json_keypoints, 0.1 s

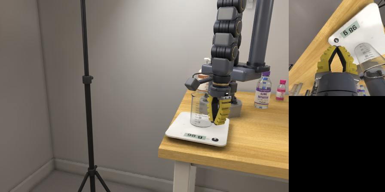R 260 169 83, -1 -1 -100, -26 -96 1, 0. Camera 758 504 298, -58 -77 -27, -80 60 2
{"arm": {"points": [261.1, 170.3, 202.8, 263.1, 179.0, 82.7, 257.8, 159.7, 82.9]}}

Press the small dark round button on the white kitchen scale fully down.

{"arm": {"points": [259.6, 173.4, 187.8, 261.5, 182.3, 67.7, 256.2, 162.8, 67.9]}}
